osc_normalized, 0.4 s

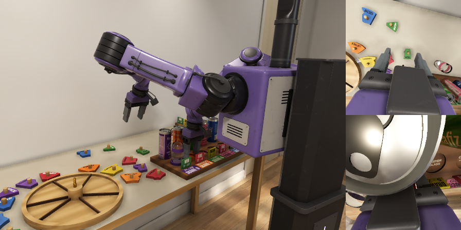R 358 106 35, 7 2 -100, 26 -97 0, 54. L 547 301 176, 36 9 -93, 26 -97 0, 68. Base. Camera -474 677 466, 84 -48 -25, -49 -87 4

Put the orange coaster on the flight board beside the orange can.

[0.000, 0.000, 0.000, 0.000, 0.000, 0.000, -0.54, 0.000, 0.000, 0.000, 0.000, 0.000, 0.000, -0.45, 0.000, 0.000, 0.000]
